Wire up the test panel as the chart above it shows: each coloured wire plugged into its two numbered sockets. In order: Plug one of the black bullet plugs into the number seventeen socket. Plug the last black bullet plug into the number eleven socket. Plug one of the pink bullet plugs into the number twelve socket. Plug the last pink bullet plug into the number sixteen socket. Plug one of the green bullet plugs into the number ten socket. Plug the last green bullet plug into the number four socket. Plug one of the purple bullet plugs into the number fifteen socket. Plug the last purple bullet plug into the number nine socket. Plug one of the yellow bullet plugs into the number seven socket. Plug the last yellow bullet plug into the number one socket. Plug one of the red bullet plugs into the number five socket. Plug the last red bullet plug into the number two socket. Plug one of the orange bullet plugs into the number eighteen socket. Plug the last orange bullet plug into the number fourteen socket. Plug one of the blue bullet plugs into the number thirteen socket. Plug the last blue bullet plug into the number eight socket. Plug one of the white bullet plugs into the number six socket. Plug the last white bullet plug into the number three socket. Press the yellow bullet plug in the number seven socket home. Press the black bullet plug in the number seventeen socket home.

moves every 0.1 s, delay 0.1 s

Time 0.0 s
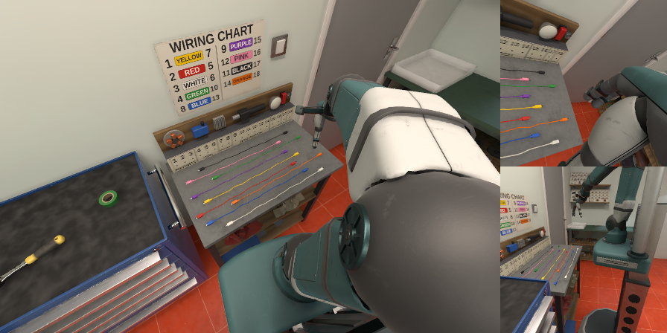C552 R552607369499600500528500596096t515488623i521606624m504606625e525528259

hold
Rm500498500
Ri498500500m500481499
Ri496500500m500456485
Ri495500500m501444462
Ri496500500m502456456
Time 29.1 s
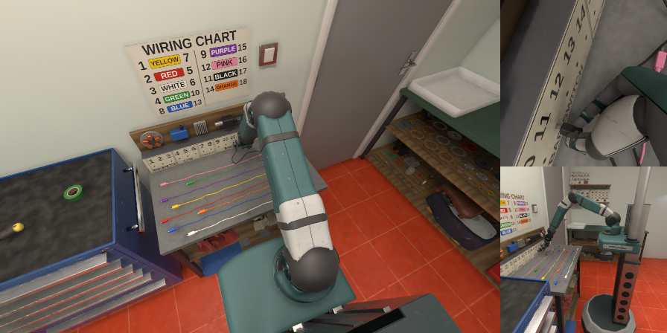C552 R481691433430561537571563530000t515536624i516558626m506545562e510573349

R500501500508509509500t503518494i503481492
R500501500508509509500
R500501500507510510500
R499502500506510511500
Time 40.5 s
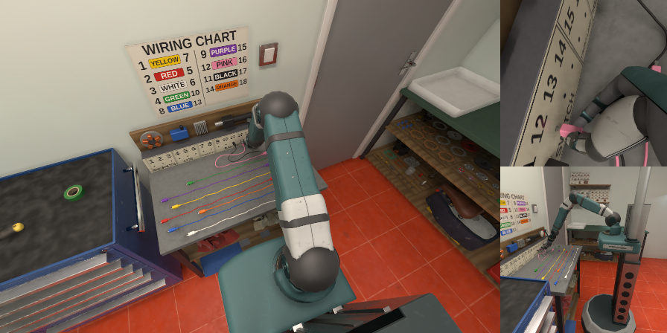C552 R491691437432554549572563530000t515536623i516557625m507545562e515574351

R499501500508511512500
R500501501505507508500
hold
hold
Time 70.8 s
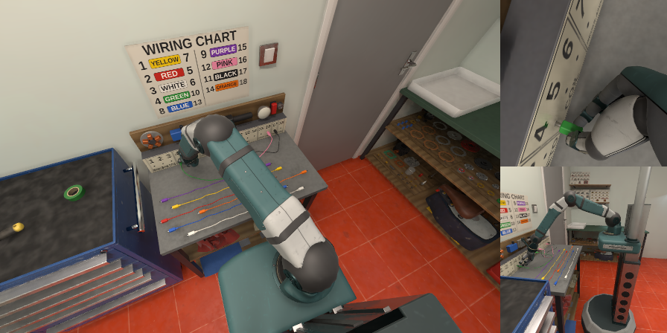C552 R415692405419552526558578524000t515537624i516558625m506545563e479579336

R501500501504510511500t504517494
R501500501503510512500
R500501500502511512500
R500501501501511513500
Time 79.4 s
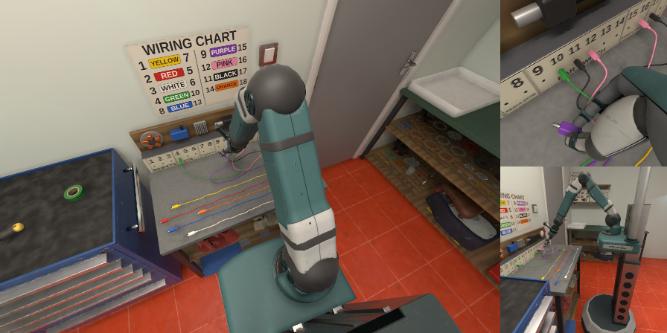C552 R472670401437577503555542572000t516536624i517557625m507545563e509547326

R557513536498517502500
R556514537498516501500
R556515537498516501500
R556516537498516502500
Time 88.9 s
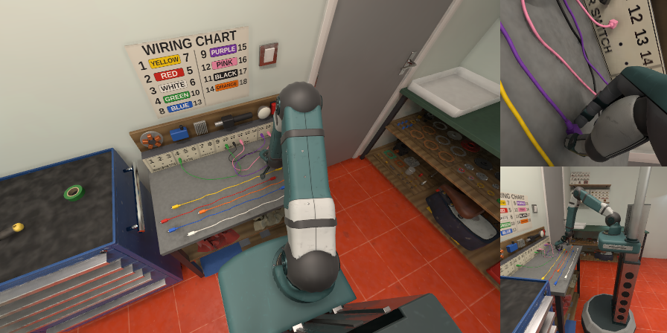C552 R525700409534592520449500586002t515535624i516560626m506544574e526566348

Rt500503499i501494498
Rt501510496i502488495m500500498
Rt502517493i503482492m500500497
R500499500500500500500t502516494i503486494
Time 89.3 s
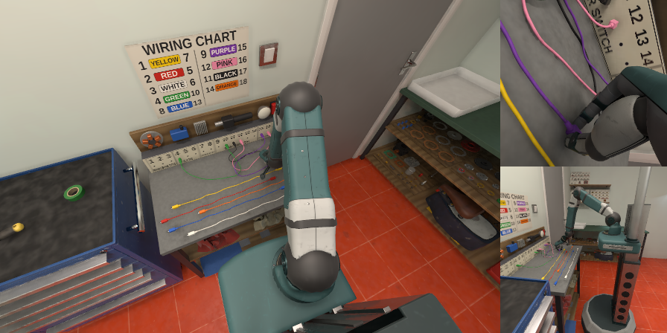C552 R525700409534592520449500586000t515535624i516557625m506544573e526566348

R500492500t501510497i501492497m500500497
R499484500500499499500t501507498i501493498m500500497
R489476501498493496500m500500497
R477474501496486492500m500500497
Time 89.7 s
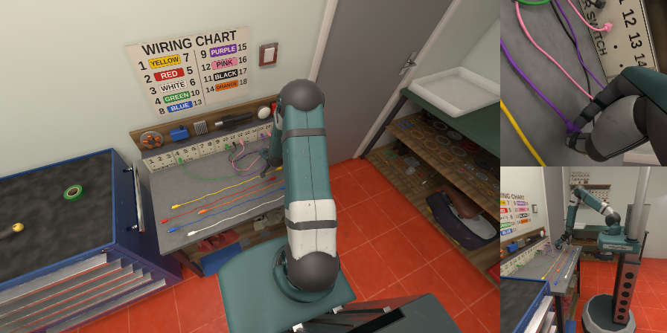C552 R524696409535592521448501585000t515536624i516558625m506544570e526564346

R462478501494476487500t501508498i501491497m500500497
R451484500492469483500t501507498i501492497m500500497
R445489500492465482500t501508498i501491497m500500497
R443492500493464482500t502510497i502490497m500500497
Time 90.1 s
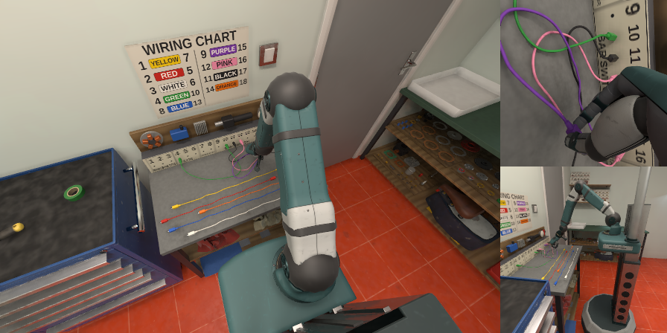C552 R508687410544586527423521560001t515535624i516558625m506544566e519557340

R443494500494463482500t501512496i502488496
R443495499494463483500t502514495i503486495m500501498
R442496500494463484500t502516494i503485494
R442498502494463485500t502517494i503483493
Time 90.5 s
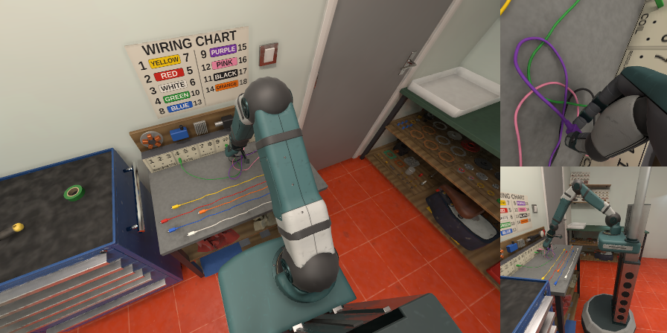C552 R482684411545576546413549505000t515536624i517557626m506545563e504559338

R446504507495467487500
R453510512496473489500
R468516516498484494500
R483518516
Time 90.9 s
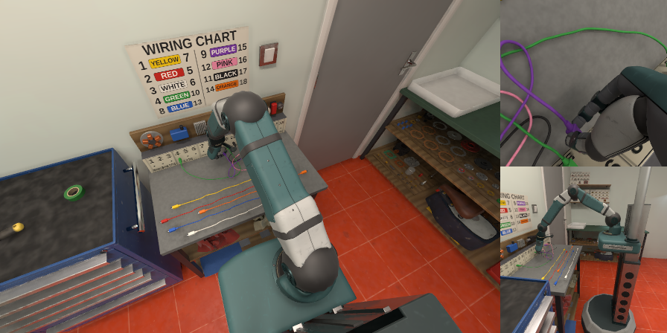C552 R465687415537573557426560471000t515536624i518557625m506545563e496567340

R494512510
R498504504
Rt503514495i501486494
Rt503509498i500491497
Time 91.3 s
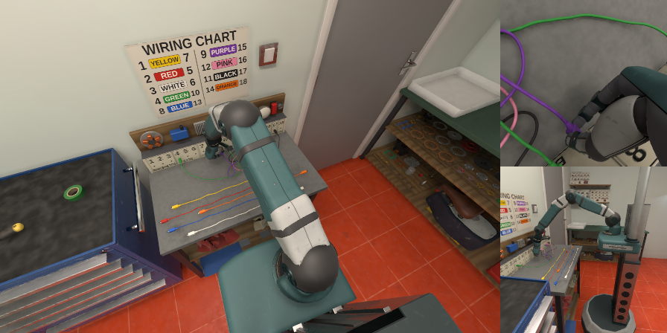C552 R462691419536573558427561470000t515536624i518557625m506545563e493574343

Rt502507498i499493498
R499499504501499500500t502507498
R497499509502498500500
R496499511i501492497
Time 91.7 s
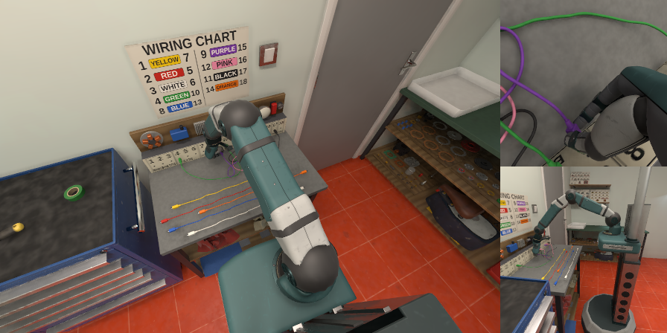C552 R461690420536572559427561469001t516536624i516558626m506545563e493574343

R497500509
R498500506
R498500505
R498499504
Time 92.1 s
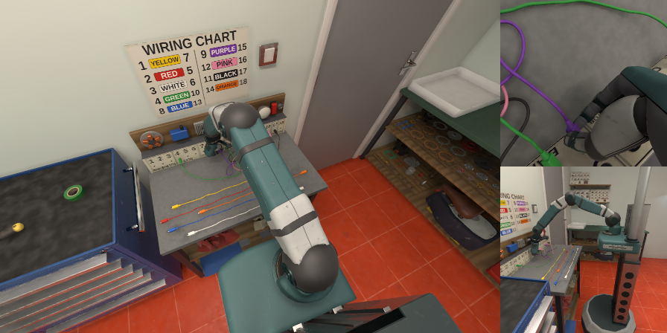C552 R460690424535572560427561469001t517536624i516558625m506545563e493577344

R498500503501499500500
R499501501506496501500
R500502500511492502500t499509497i501491497
R500502499514490502500t499511496i502489496
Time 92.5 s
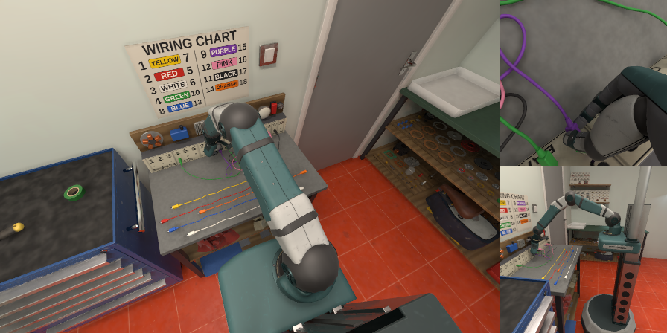C552 R460691424532569565428562470001t518536624i516558625m506545563e493577344

R500502499514489502500t498512496i502487496
R501502500514488501500t498514495i502485494
R501501500514489500500t498515494i503483493
R500500501509493500500t498516494i503482493
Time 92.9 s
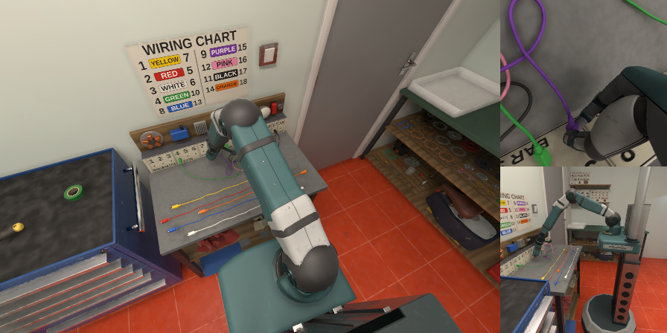C552 R460691424520555581431567471000t518536624i516558625m506545563e493574343

R499500501504497500500
hold
R499499502
Rt498519492i504479491
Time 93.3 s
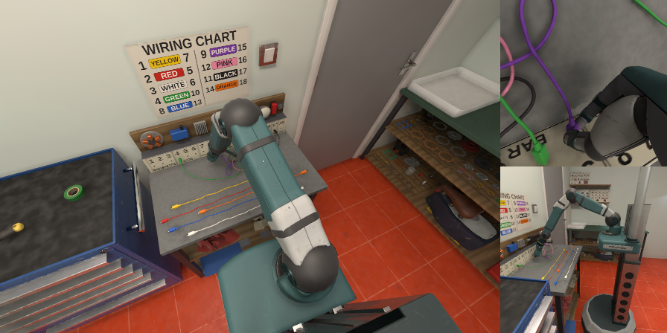C552 R460691424516551585433568472000t518537624i516558625m506545563e494573342

R499498503t500527487i506471485
R499497505t499528487i506470485
R499497506i506470484
R498497507
